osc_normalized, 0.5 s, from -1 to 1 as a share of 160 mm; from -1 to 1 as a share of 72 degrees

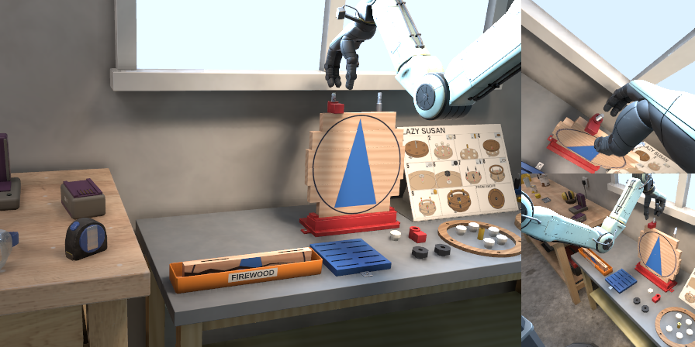R 738 -157 426, -9 2 -100, 94 -32 -9, 59, tips 19 17 149, 31 95 150, 8 95 150, -13 49 74. Base. Camera -282 992 638, 72 -62 -31, -64 -77 6

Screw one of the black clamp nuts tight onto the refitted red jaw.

[-0.576, -0.048, -0.283, 0.000, -0.019, 0.005, -0.05, 0.000, 0.000, 0.000, 0.000, 0.000, 0.000, 0.000, 0.000, 0.000, 0.000, -0.004, 0.017, 0.000, 0.000, 0.000]
